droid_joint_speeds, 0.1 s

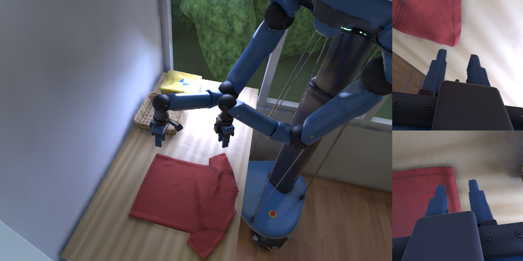R joints 7 24 81 2 -98 40, 599 -268 87, 12 2 -99, -72 -69 -10, 33. L joints -54 15 94 -5 -113 40, 349 -118 87, 3 10 -99, -21 -97 -11, 33. Torso joints 698. Base. Camera 883 456 1036, -37 -55 -75, -85 52 3

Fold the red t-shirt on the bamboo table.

[0.00, 0.00, 0.00, 0.00, 0.00, 0.00, 0.65, 0.00, -0.01, 0.00, 0.00, 0.01, 0.00, 0.65, -0.022, 0.000, 0.000, 0.00]
